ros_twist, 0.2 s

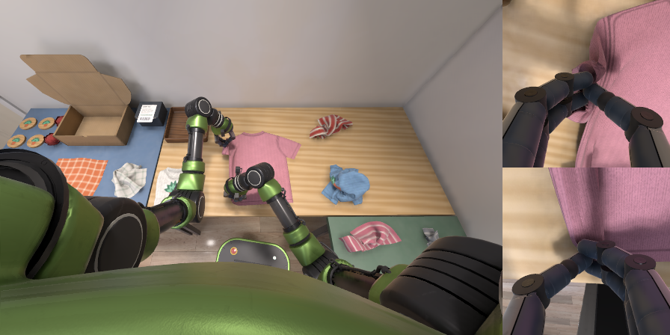R 333 117 42, -3 12 -99, 20 -97 -13, 0, tips 0 -2 143, 12 0 145, -12 4 146. L 578 206 73, -1 0 -100, 30 -95 0, 0, tips 0 6 145, 12 -2 145, -12 -4 147. Base. Head 9 63. Camera 96 11 813, 45 7 -89, 15 -99 0

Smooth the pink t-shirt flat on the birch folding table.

right_twist: {linear: {x: 0.002, y: -0.025, z: 0.012}, angular: {x: 0.13, y: 0.02, z: 0.00}}
right_gripper: {position: 0.000}
right_thumb: {thumb_x: 0.000, thumb_y: 0.000, thumb_z: 0.000}
right_index: {index_x: 0.000, index_y: 0.000, index_z: 0.000}
right_middle: {middle_x: 0.000, middle_y: 0.000, middle_z: 0.000}
left_twist: {linear: {x: 0.013, y: -0.069, z: 0.028}, angular: {x: 0.00, y: 0.00, z: -0.10}}
left_gripper: {position: 0.000}
left_thumb: {thumb_x: 0.000, thumb_y: 0.000, thumb_z: 0.000}
left_index: {index_x: 0.000, index_y: 0.000, index_z: 0.000}
left_middle: {middle_x: 0.000, middle_y: 0.000, middle_z: 0.000}
cmd_vel: {linear: {x: 0.000, y: 0.000}, angular: {z: 0.00}}
head: {pan: 0.00, tilt: 0.00}
